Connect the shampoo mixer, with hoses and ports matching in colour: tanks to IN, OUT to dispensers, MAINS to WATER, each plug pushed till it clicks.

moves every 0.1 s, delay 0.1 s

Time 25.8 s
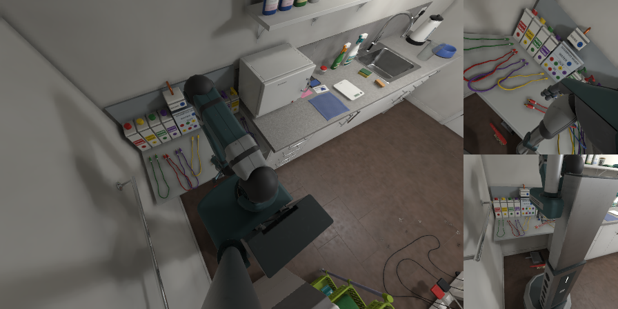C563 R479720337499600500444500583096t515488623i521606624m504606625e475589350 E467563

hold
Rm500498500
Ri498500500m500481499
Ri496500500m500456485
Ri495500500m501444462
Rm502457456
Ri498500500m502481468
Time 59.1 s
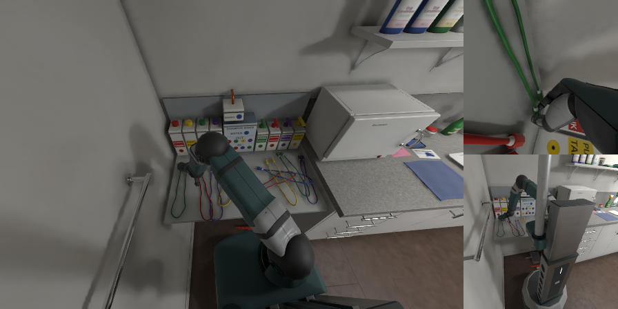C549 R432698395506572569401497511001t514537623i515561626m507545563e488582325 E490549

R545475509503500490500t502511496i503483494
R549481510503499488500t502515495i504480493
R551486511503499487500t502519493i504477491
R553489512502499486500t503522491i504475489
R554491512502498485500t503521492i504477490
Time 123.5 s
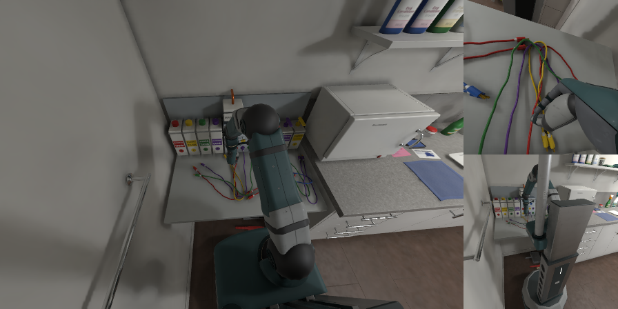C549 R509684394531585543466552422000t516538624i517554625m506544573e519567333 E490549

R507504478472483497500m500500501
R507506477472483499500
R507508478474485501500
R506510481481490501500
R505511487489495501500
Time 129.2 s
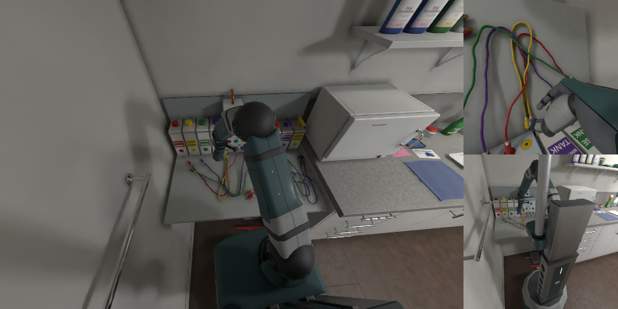C549 R491677399539573557430563467012t515527624i515566626m506544574e514558323 E490549

R497499516518521517500
R497500516517520519500
R497500516517519520500
R497500517516518521500
R497501517515517522500
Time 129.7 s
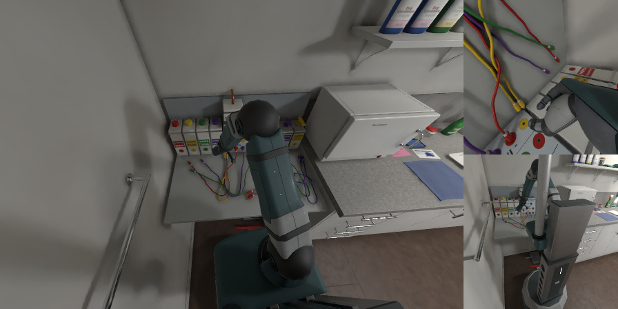C549 R489676408537567564408534518012t515527624i515566626m506544574e516558324 E490549

R497502518515515523500
R497503518515513522500
R498505515511509517500
R499507511506505510500
R499505506
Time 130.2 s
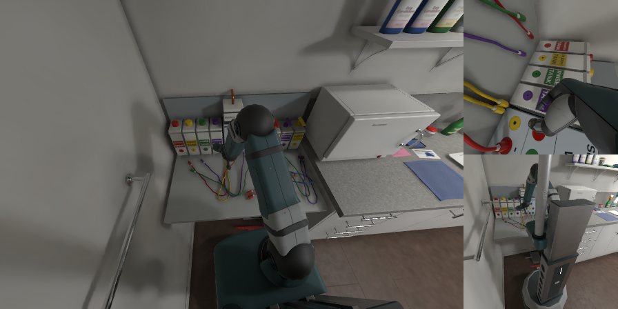C549 R488678416530565570408499540012t515527624i515566626m506544574e515564329 E490549

R499501502501500501500
hold
R500500500
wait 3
Rt500497501i500503500
R500502500
R500506501498501501500
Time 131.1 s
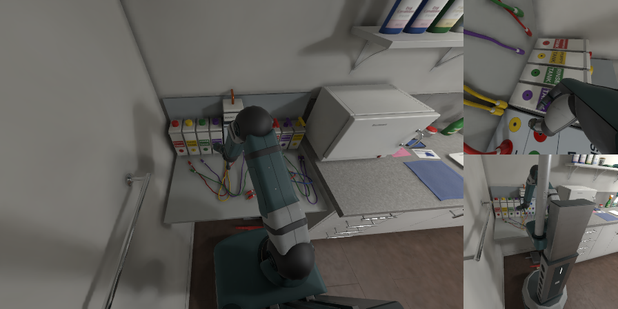C549 R488678417529564571409497541013t515527624i515567626m506544574e515566330 E490549

R500510501496502502500t500499500
R500514501495503503500
R500518501494503503500
R500522502495503502500
R500525501
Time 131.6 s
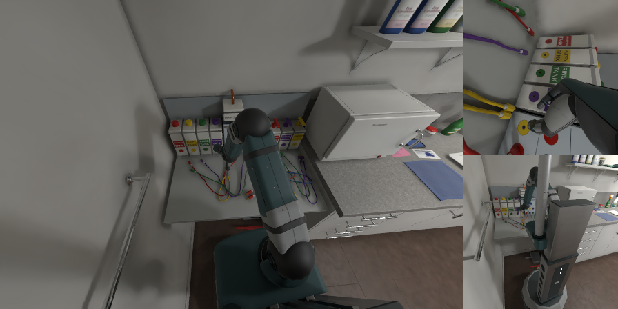C549 R487685417530570565411496545017t515524625i515569626m506544574e514569333 E490549

R500527501499501501500
R500527500
R500521500
R499514499
R496507499500499500500
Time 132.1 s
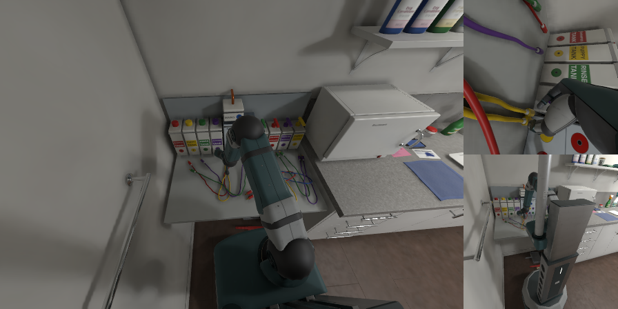C549 R488698418530572563411496546017t513524625i515569626m506544574e512579338 E490549

R492506499
R488505499500498500500t506501500
R487505499500498500500t508503500
R490509499t510504500
R494512499t509504500i500494500
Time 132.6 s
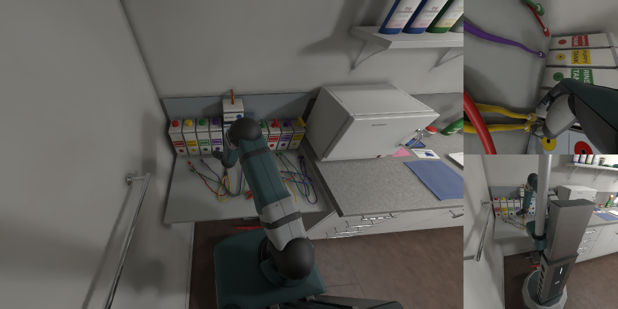C549 R484699418529571564410497544022t507518624i515569626m506544574e510580339 E490549

R496512499t509505500
Rt510504501i500494500
R495509500499500501500t511504501i500498499
Rt512511500i501493498m500500499
Rt513522497i503483494m500500497
